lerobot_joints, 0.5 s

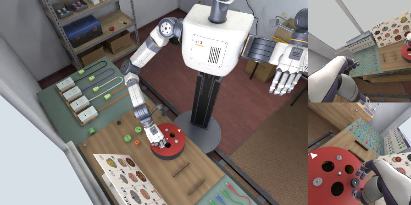R joints 29 37 -48 101 59 -58 -24, 491 -104 117, 1 0 -100, 44 90 0, 35, tips 14 22 124, 25 73 125, 6 71 125, -10 42 59, -22 41 54. L joints 129 88 -58 143 119 -110 60, 250 300 569, 0 0 -100, -100 0 0, 96, tips 15 12 123, 21 -106 124, 4 -106 125, -13 -107 122, -28 -104 102. Torso joints 826. Base. Camera 908 164 1177, -49 -32 -81, -46 89 -7
{"right_j1.pos": 29.0, "right_j2.pos": 37.0, "right_j3.pos": -48.3, "right_j4.pos": 100.5, "right_j5.pos": 59.2, "right_j6.pos": -58.5, "right_j7.pos": -23.6, "right_grip.pos": 36, "right_thumb_x.pos": 14.4, "right_thumb_y.pos": 22.3, "right_thumb_z.pos": 124.0, "right_index_x.pos": 24.5, "right_index_y.pos": 73.0, "right_index_z.pos": 125.0, "right_middle_x.pos": 5.9, "right_middle_y.pos": 70.8, "right_middle_z.pos": 124.8, "right_ring_x.pos": -10.4, "right_ring_y.pos": 41.6, "right_ring_z.pos": 59.4, "right_little_x.pos": -22.1, "right_little_y.pos": 40.7, "right_little_z.pos": 53.5, "left_j1.pos": 128.8, "left_j2.pos": 88.3, "left_j3.pos": -57.6, "left_j4.pos": 143.2, "left_j5.pos": 118.6, "left_j6.pos": -109.7, "left_j7.pos": 60.0, "left_grip.pos": 100, "left_thumb_x.pos": 15.1, "left_thumb_y.pos": 12.0, "left_thumb_z.pos": 123.1, "left_index_x.pos": 21.1, "left_index_y.pos": -105.7, "left_index_z.pos": 124.2, "left_middle_x.pos": 4.0, "left_middle_y.pos": -106.2, "left_middle_z.pos": 125.3, "left_ring_x.pos": -12.5, "left_ring_y.pos": -106.9, "left_ring_z.pos": 121.5, "left_little_x.pos": -28.1, "left_little_y.pos": -104.4, "left_little_z.pos": 102.2, "t1.pos": 825.9, "forward.pos": 0.0, "left.pos": 0.0, "turn_left.pos": 0.0}

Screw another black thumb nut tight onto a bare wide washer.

{"right_j1.pos": 20.5, "right_j2.pos": 49.6, "right_j3.pos": -47.6, "right_j4.pos": 115.5, "right_j5.pos": 64.5, "right_j6.pos": -56.5, "right_j7.pos": -28.7, "right_grip.pos": 40, "right_thumb_x.pos": 15.4, "right_thumb_y.pos": 19.9, "right_thumb_z.pos": 124.0, "right_index_x.pos": 24.6, "right_index_y.pos": 73.6, "right_index_z.pos": 125.0, "right_middle_x.pos": 5.9, "right_middle_y.pos": 72.8, "right_middle_z.pos": 124.8, "right_ring_x.pos": -10.4, "right_ring_y.pos": 40.6, "right_ring_z.pos": 65.0, "right_little_x.pos": -21.5, "right_little_y.pos": 39.7, "right_little_z.pos": 58.0, "left_j1.pos": 128.7, "left_j2.pos": 88.4, "left_j3.pos": -57.7, "left_j4.pos": 143.1, "left_j5.pos": 118.4, "left_j6.pos": -109.6, "left_j7.pos": 59.8, "left_grip.pos": 100, "left_thumb_x.pos": 15.1, "left_thumb_y.pos": 12.0, "left_thumb_z.pos": 123.1, "left_index_x.pos": 21.1, "left_index_y.pos": -105.7, "left_index_z.pos": 124.2, "left_middle_x.pos": 4.0, "left_middle_y.pos": -106.2, "left_middle_z.pos": 125.3, "left_ring_x.pos": -12.5, "left_ring_y.pos": -106.9, "left_ring_z.pos": 121.5, "left_little_x.pos": -28.1, "left_little_y.pos": -104.4, "left_little_z.pos": 102.2, "t1.pos": 825.9, "forward.pos": 0.0, "left.pos": 0.0, "turn_left.pos": 0.0}
